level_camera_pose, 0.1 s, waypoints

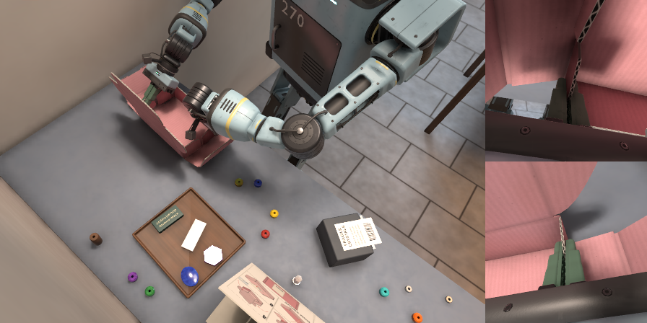R -248 915 765, -52 65 -55, -72 0 69, 2. L -17 936 680, 20 96 21, -72 0 69, 2. Base. Camera 976, 7 86 51, 100 -8 0
R438729441448565445428500569002 L496734420520596521428500569002 B500500500

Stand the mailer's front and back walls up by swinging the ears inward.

R441732443440546435427501568000 L496734420521595522428500569000
